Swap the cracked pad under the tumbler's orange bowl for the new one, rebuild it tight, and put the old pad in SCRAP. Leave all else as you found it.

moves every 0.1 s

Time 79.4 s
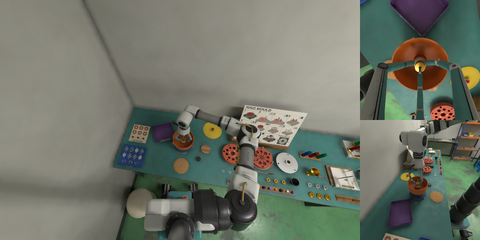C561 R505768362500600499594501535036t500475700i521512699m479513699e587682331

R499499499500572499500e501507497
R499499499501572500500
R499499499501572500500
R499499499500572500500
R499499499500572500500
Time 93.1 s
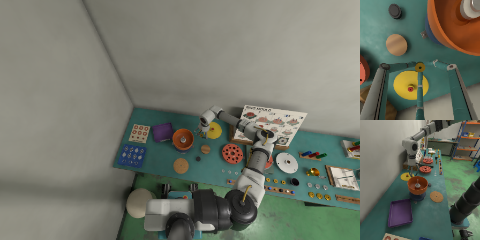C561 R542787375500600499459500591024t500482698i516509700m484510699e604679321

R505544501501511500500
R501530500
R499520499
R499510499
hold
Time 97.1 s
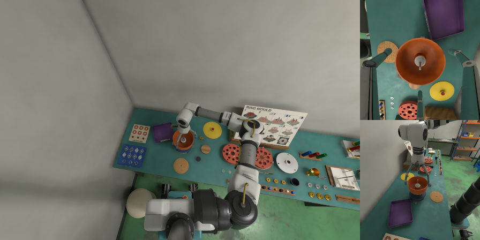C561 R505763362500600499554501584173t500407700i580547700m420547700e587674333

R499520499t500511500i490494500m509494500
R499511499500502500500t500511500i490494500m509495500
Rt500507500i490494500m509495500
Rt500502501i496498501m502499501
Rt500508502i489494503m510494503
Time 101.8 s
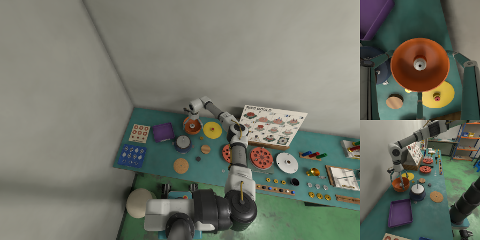C561 R525789402500600500588500547157t500415700i572543700m426543700e575686334

R499489499t500494500i505503500m495502500
R499478498i506503500
R498463496m498502500
R496450492m500501500
R492443483m500501500
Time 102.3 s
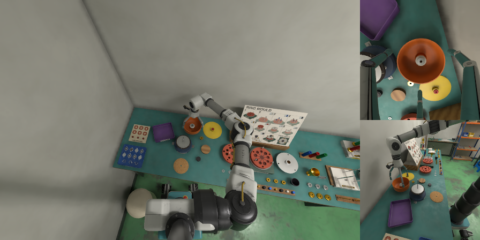C561 R524777401500600501589500546169t500409700i579546700m421545700e579681334

R487441475t500503500i498498500m502499500
R482444464t500508500i493495500m507496500
R478448457t500512500i490494500m510494500
R476452452t500512500i490494500m510494500
R475454450t500511500i491495500m509495500
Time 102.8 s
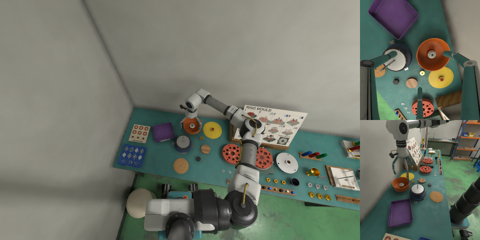C561 R517755386500600501589500546142t500423700i567539700m432539700e588671333

R474455448t500504501i494497501m506497501e510478499
R474458448t500501500i499500500m501500500e504481501
R474471447t500501500i499500500m501499500e502486501
R475488450t500506500i494496500m506496500e498498501
R481513463t500501500i500499500m500499500
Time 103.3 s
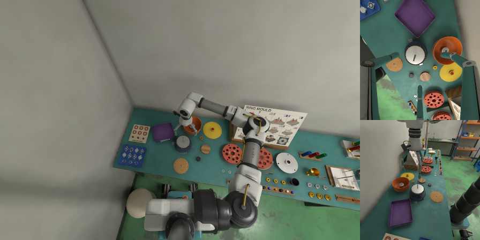C561 R507744365500600501589500546128t500429700i561535700m439535700e590665334

R488534478t500502500i497498500m503498500
R494547490t500498499i503501499m498502499
R498551495
R499550498
R500550499m499500500
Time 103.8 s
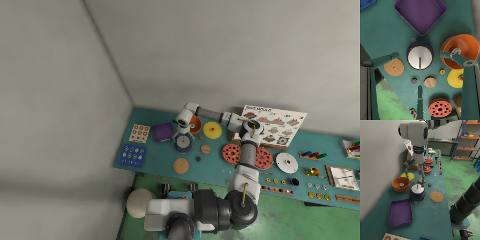C561 R505763362500600500589500546132t500428699i563536699m438536699e588674333

R499550499500500500500
R499549499
R499544499
R500538499
R500529499
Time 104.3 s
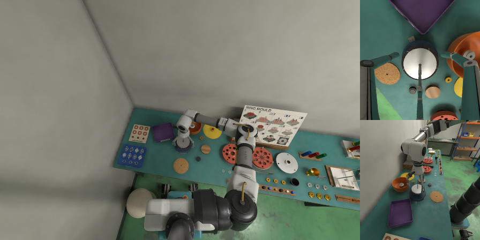C561 R505781362500600500589500546132t500428699i563536699m437536699e585683331

R499519499
R499510499
hold
hold
R499499499500501500500t500504500i497499500m503498500
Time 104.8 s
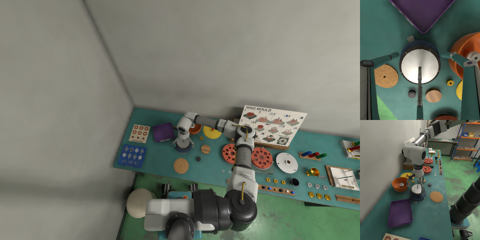C561 R505785362500600500589500546132t500428699i563536699m437536699e584686331

Rt500510500i492496500m508496500
Rt500513500i489494500m511494500
Rt500513500i489494500m511494500
Rt500501500i489494500m511494500
Rt500502500i497499500m502499500
Rt500507501i492495501m507496501
Rt500514500i487493500m513493500
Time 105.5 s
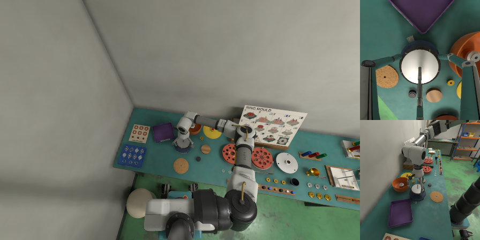C561 R505785362500600500589500546110t500439699i554531699m447530699e584686331

Rt500515500i484491500m516491500
hold
Rt500513500i484491500
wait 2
R499490499
R499481499
R499470499
R499463499
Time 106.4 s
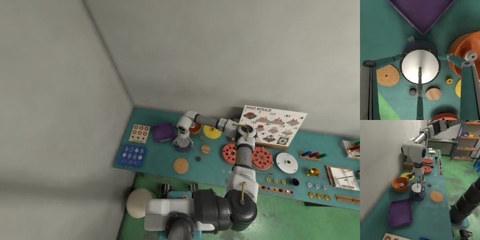C561 R505782361500600500589500546108t500440699i553530699m448530700e585684331

R499459499
R500458499
R500458499
R499458499
R498456499500501500500
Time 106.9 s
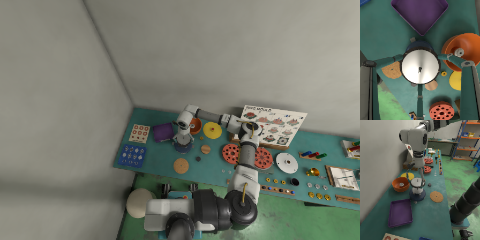C561 R505765362500600500589500546108t500440699i553531699m448530700e588676332

R496454498500502500500
R488452495500503500500
R477455491500504500500
R463476486500504499500
R452501483500504499500
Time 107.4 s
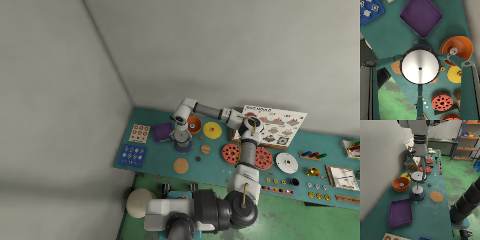C561 R499747360499600500591500542108t500440699i553531699m448531700e584669336

R448525482500504499500
R448537482500504500500
R451543483500504500500i484492500m515490500
R453546483500504501500
R456548484500504501500
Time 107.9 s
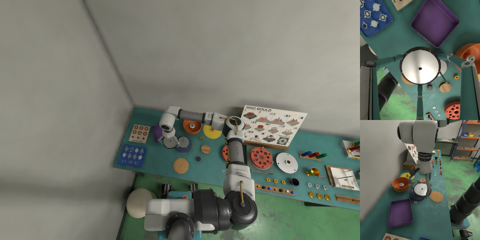C561 R479762353500600500593500536108t500440699i553531699m447530700e566678339

R460551485500504501500m517490499
R467554487501504500500
R473557490501504500500
R480558492501504500500
R486556495500504501500
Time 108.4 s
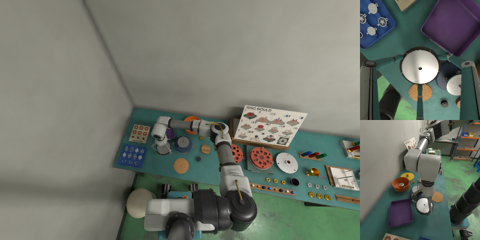C561 R466785348500600499595500531108t500440699i553531699m447530700e552690336

R492549496500504500500
R496539497500504500500
R497527498
R499517499
R499509499
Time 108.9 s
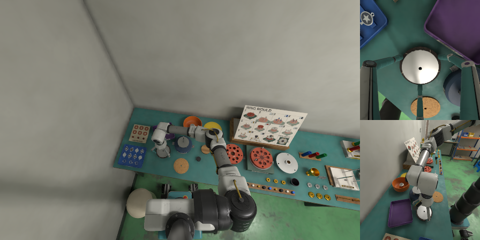C561 R464801347500600499596500526108t500440699i553531699m447530700e547699332

R500503499501500501500
R499500499
hold
hold
R499499500500502499500t500509500i488493500m512493500
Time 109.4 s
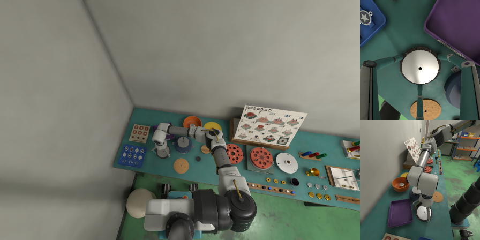C561 R464802348499600500596501526108t500440699i553531699m447530700e547699332

R499499499500504499500t500503500i496498500m504498500
R499499499t500499500i501500500m499500500
Rt500499500i501501500m499501500
Rt500498500i502501500m499501500
R499497499t500497500m498501500
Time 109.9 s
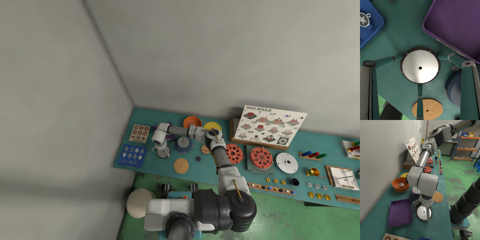C561 R464802348500600500597500523113t500438699i555532699m445532700e547699332

R500490499500502500500t500493500i505503500m495502500
R501481498500504500500i504502500m495503500
R508469493500508500500m497502500
R517461486500510500500t500501500i500499500m500500499
R530463476500512500500t500506500i494496500m507496500
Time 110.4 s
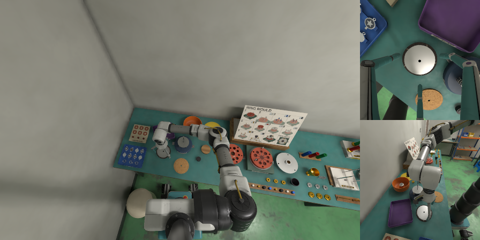C561 R468792345500600500599500515122t500433699i559534700m442534699e552696334

R541471467500512500500t500502500i498499500m501499500
R548483461500512500500t500504500i496498500m504497500
R552492458500512499500t500498500i502501500m498501500
R552500457499512499500
R552506458499513499500
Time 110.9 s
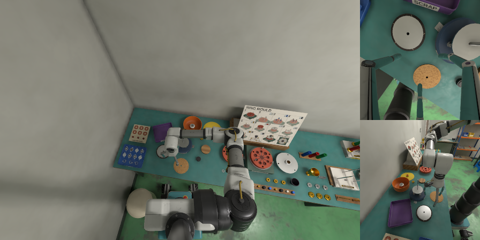C561 R488787330499600500600501497118t500435699i556533700m444532700e572693332

R547515461499513499500
R541522467499512500500
R527525476499512500500
R516524486500511500500
R506517493500508499500
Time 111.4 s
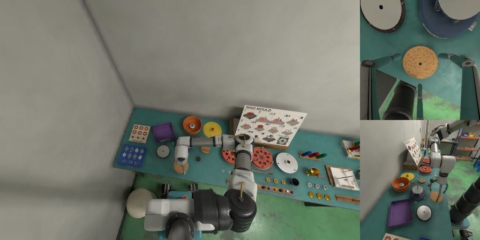C561 R501795319499600500598501480118t500434699i557533700m443533700e586698324

R502510497
R499504498
R499501499500501500500
hold
hold
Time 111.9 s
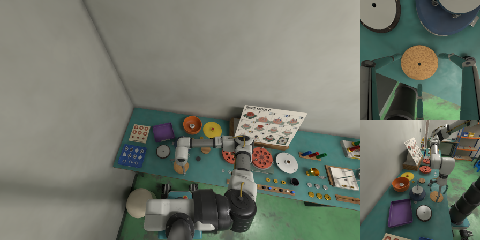C561 R501797319500600500597500477118t500434699i557533700m443533700e586700323

hold
R498504499
R497508499
R497511498e497502501
R498509499e498501501
